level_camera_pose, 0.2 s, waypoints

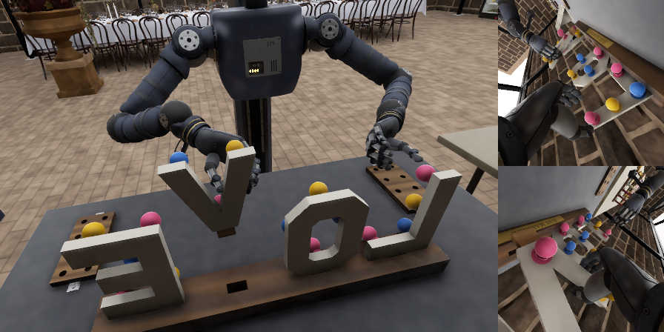R -50 326 403, 19 18 -96, 93 29 24, 37, tips 17 22 124, 19 74 125, 4 74 125, -13 72 121, -27 69 109. L 319 355 502, 21 1 -98, 98 -2 20, 58, tips 15 -10 124, 21 -83 126, 4 -83 125, -13 -83 122, -27 -86 109. Base. Camera 553, -3 57 82, 100 6 0
R488582351519518404593529524037t500500500i500500500m500500500r500500500l500500500 L580589375521501402598498520058t500500500i500500500m500500500r500500500l500500500 B500500500

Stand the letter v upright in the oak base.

R491582343520503402593530520022t499546478i501472491m500484494r500493498 L580589375520501402598498520058
